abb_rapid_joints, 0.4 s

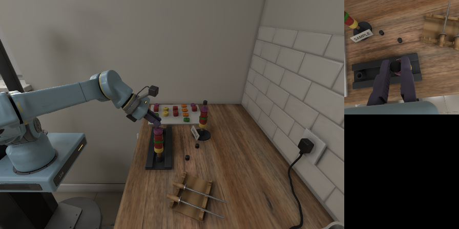R joints 65 61 101 113 99 -70 82, 618 -73 190, 74 0 -67, 0 -100 0, 17. Torso joints 497. Camera 669 -560 503, 0 87 -50, 100 0 1
MoveAbsJ [65.1,60.7,100.6,113.2,98.7,-69.7,81.9], vmax, fine, tool0;
g_MoveTo 16.7;
Set_torso [497.2];

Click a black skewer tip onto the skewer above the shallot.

MoveAbsJ [65.2,60.9,100.0,113.9,97.7,-69.3,82.6], vmax, fine, tool0;
g_MoveTo 27.8;
